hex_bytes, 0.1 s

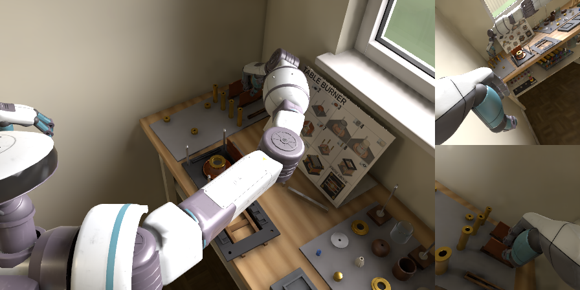R 133 1023 1200, -5 100 8, -56 -10 83, 0, tips 22 48 152, 33 65 154, 10 65 154. L -543 843 754, 0 100 1, -87 0 -48, 58, tips 21 -19 153, 30 -97 154, 6 -97 155. Base. Camera 1100, 0 75 66, 100 0 0

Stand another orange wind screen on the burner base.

7FE80F75B800800800FFF80080080080080080080080080080080080080080080083D800800800800800800800800800800800800
